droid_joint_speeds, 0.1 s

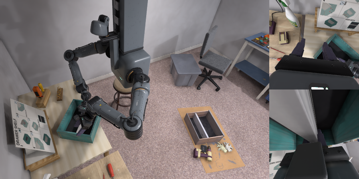R joints 72 30 -124 108 -9 -34 -91, 410 -12 970, 38 47 -80, -78 63 0, 24. L joints 95 56 -102 131 -65 -40 -27, 491 214 1207, 64 -6 -77, -9 -100 0, 60. Torso joints 786. Base. Camera 503 874 2222, -38 -57 -72, -86 51 5

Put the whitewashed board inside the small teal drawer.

[-0.01, -0.01, 0.00, -0.01, 0.01, 0.00, -0.01, 0.41, 0.00, 0.00, 0.00, 0.00, 0.00, 0.00, 0.00, 0.36, 0.000, 0.000, 0.000, 0.00]
